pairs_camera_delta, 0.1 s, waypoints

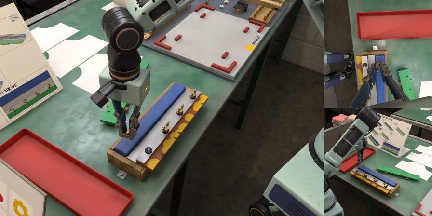R -86 55 756, -4 71 70, -95 -25 19, 14. Base. Camera 1520, 5 -71 -70

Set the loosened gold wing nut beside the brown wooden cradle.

position x=-57 y=-14 z=+13 rotation rx=-1.8 ry=+33.0 rz=+32.6 grip=-14 | base forward=+0 left=+0 turn_left=+0.0
